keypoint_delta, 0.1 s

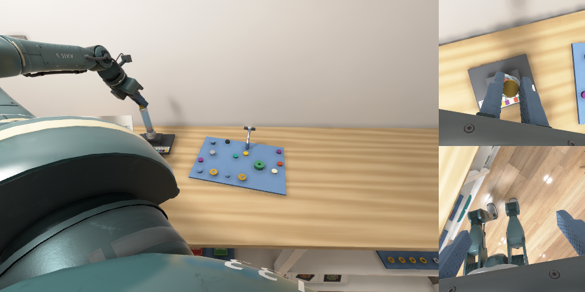R 377 159 19, 0 100 0, 69 0 -72, 110. L -299 343 630, 23 88 40, 87 -1 -49, 20. Base. Head 46 42. Camera 554, 0 67 74, 100 0 0

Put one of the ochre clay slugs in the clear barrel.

R500500500 L501506501491500505509500495 B500500500 E500500
